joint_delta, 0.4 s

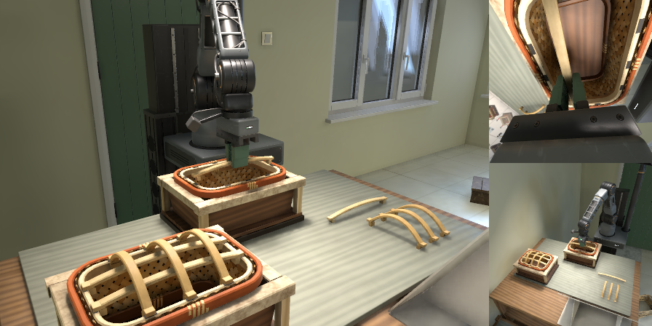R joints 21 15 119 0 46 -112, 416 -140 171, 0 0 -100, -100 -1 0, 11. Torso joints 508. Base. Camera 1131 -598 455, -79 53 -32, 56 83 0

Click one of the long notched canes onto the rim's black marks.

R496517513500470501489 B500500500
